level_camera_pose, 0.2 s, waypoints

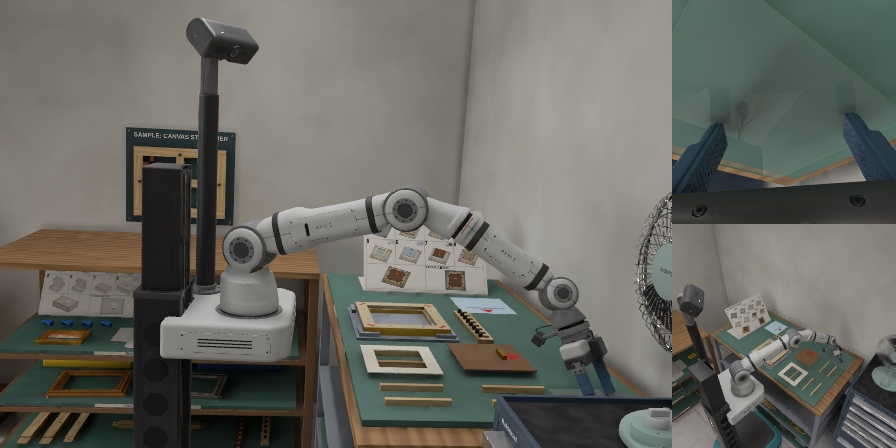R 584 535 1250, 39 86 -32, 64 0 77, 89. Base. Camera 567, 1 16 99, 100 -5 0
R646634563539586468564500577089 B500500500

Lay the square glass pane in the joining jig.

R647635548538587468564501577090 B501500500
